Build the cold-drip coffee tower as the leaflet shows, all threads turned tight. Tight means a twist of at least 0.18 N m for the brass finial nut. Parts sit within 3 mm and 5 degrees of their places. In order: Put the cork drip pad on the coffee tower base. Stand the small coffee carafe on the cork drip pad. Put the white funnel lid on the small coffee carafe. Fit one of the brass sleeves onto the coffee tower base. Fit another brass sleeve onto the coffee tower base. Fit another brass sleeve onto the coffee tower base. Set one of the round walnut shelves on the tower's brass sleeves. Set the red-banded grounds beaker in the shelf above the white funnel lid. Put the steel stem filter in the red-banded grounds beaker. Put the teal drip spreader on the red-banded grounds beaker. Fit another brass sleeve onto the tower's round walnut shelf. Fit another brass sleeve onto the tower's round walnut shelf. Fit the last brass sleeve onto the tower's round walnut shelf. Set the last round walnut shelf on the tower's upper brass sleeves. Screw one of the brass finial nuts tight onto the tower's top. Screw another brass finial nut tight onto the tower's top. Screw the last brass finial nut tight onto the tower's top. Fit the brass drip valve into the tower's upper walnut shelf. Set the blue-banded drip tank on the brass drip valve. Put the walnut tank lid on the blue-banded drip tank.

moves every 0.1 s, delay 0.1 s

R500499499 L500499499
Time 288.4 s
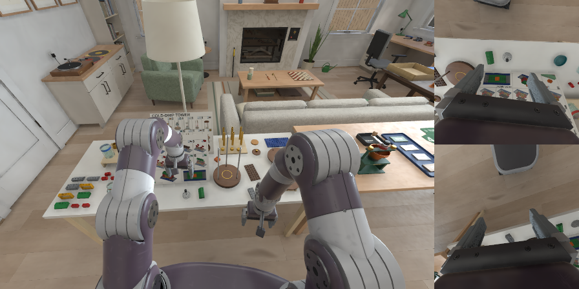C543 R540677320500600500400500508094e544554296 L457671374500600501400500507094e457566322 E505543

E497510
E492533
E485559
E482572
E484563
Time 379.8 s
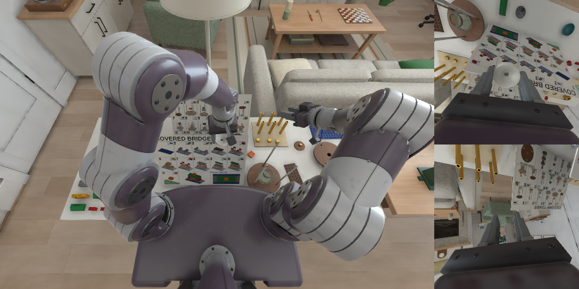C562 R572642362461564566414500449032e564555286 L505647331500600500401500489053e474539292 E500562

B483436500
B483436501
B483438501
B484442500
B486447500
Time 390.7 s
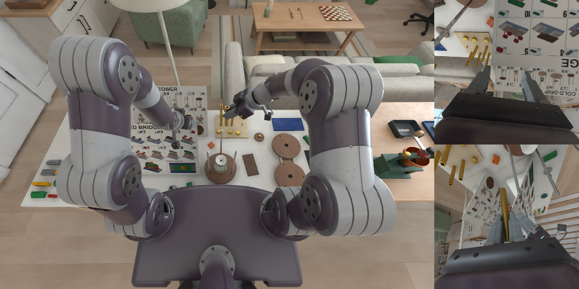C562 R509638355438577513480501402016e547549294 L465655358511582556402500519067e457543299 E500562

R490489484 L477486516516509496500
R495502491500498500500 L479487515514509496500
R499505497 L488492509508505497500
hold
R501499499
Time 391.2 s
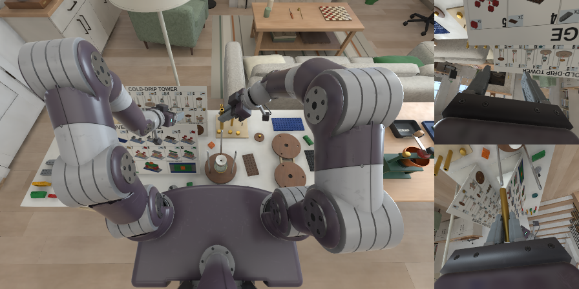C562 R504633348437577509486500401016e546546288 L454648366525565572406501533067e445546302 E500562

L501498498
hold
hold
hold
hold
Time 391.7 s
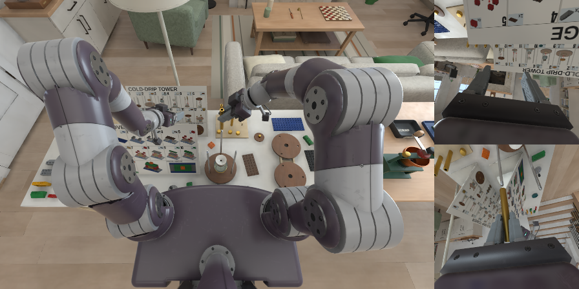C562 R504633348437577509486500401016e546546289 L454648366525564572405501532067e445546302 E500562

hold
hold
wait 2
R501500499
L501499499
hold
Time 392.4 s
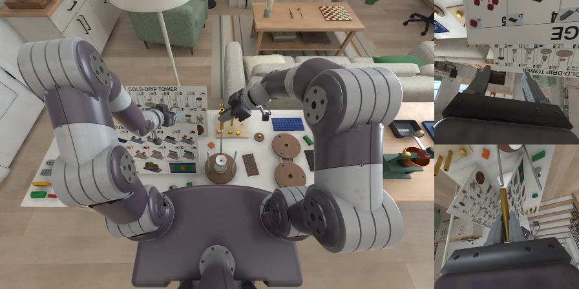C562 R504633348437577509486500401016e546546289 L454648366525564572405501532067e445546302 E500562

hold
hold
hold
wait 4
R501501498500500501500
R501503498
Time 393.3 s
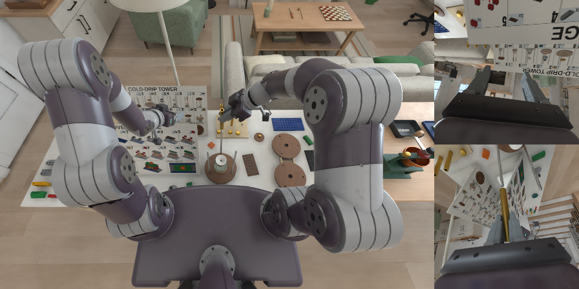C562 R504633348437577509486500401016e546546289 L454648366525564572405500532067e445546302 E500562

R501504499e500500505
R500504499e500498507 Le500499501
R500504499e500499505
R500504498e500499505 Le500501498
R501503498e500500504
